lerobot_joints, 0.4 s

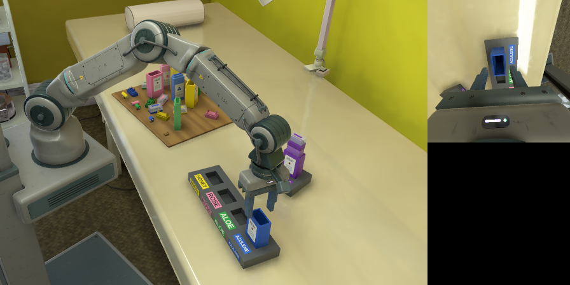R joints 53 50 -32 71 26 66 24, 268 -594 134, 0 -1 -100, -94 35 0, 51. Torso joints 514. Base. Camera -377 -1025 886, 59 55 -59, 70 -71 4
{"j1.pos": 52.9, "j2.pos": 49.6, "j3.pos": -32.3, "j4.pos": 71.2, "j5.pos": 26.2, "j6.pos": 66.0, "j7.pos": 24.0, "grip.pos": 46, "t1.pos": 514.0, "forward.pos": 0.0, "left.pos": 0.0, "turn_left.pos": 0.0}

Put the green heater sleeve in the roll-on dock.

{"j1.pos": 42.1, "j2.pos": 40.6, "j3.pos": -34.0, "j4.pos": 84.0, "j5.pos": 24.0, "j6.pos": 62.4, "j7.pos": 30.1, "grip.pos": 46, "t1.pos": 514.0, "forward.pos": 0.0, "left.pos": 0.0, "turn_left.pos": 0.0}
